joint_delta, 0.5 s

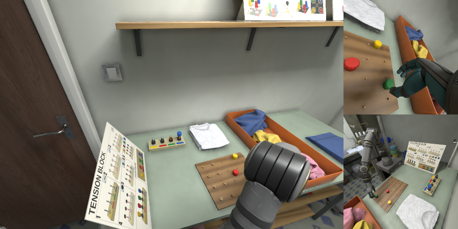R joints 48 21 -17 113 59 20 -71, 315 -395 869, 0 0 -100, 73 -68 0, 37, tips 12 14 104, 20 64 105, 5 64 105. Torso joints 490. Base. Camera 25 134 1482, 80 -22 -56, -27 -96 0

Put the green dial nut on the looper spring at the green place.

R537525543505568474425500t500500500i500501500 B500500500
